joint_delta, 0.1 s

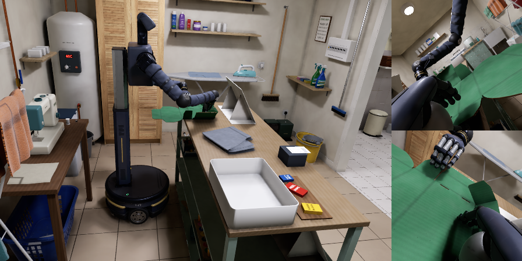R joints 45 22 -55 73 83 -69 -53, 521 -40 15, -11 6 -99, 7 100 5, 96, tips 16 -14 122, 21 104 125, 5 106 125, -12 107 121, -28 104 102. L joints 4 39 -17 95 110 -75 -88, 385 157 32, -1 -57 -82, 2 82 -57, 45, tips 15 -17 124, 21 -77 126, 4 -76 126, -12 -77 122, -28 -79 109. Torso joints 782. Base. Camera 3 -2078 769, 20 90 -40, 98 -19 7

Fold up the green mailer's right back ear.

R493489493461502498475491t496524505i500502500m500475503r500499500l499500500 L511499495533493512543502t499502500i500500500m500500500r500500500l500500500 T499 B500500500
